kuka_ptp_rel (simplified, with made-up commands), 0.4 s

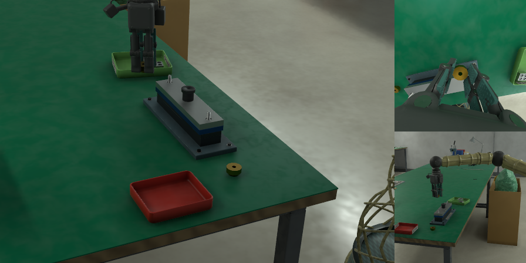R joints 105 26 78 76 105 89 -115, 881 -80 137, -2 0 -100, -29 -96 1, 28. Torso joints 461. Base. Camera 1086 1313 716, -21 -86 -47, -98 21 4

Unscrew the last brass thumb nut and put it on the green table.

PTP_REL {A1 -2.78, A2 -2.87, A3 -4.67, A4 -3.79, A5 0.11, A6 -5.75, A7 40.28}
GRIP(0.4)
